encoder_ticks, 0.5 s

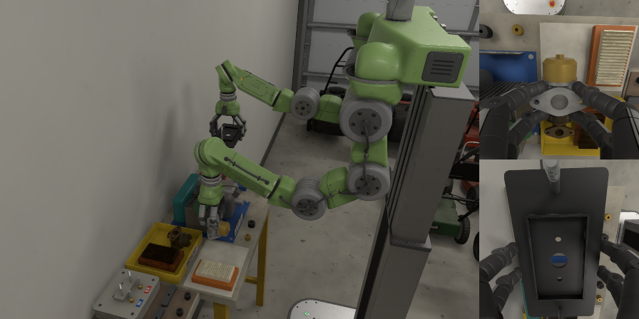R joints 4 1 81 30 121 146 -63, 552 -229 1096, 0 0 -100, -100 -1 0, 96, tips 18 -56 147, 18 56 147, -18 56 147, -18 -56 147. L joints -2 -12 52 74 117 152 29, 478 182 998, 0 0 -100, 1 100 0, 30, tips 19 23 146, 18 -23 146, -18 -20 146, -18 20 146. Torso joints 838. Base. Camera 156 1040 1771, 23 -83 -51, -96 -27 0
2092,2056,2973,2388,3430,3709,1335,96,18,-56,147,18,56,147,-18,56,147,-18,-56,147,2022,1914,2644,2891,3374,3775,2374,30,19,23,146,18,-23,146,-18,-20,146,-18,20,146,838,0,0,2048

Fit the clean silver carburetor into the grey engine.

2092,2056,2974,2388,3430,3709,1334,81,18,-38,147,18,29,147,-18,27,146,-18,-28,146,1922,1956,2936,2598,3236,3932,2328,14,18,16,145,18,-13,144,-18,-15,145,-18,17,145,838,0,0,2048
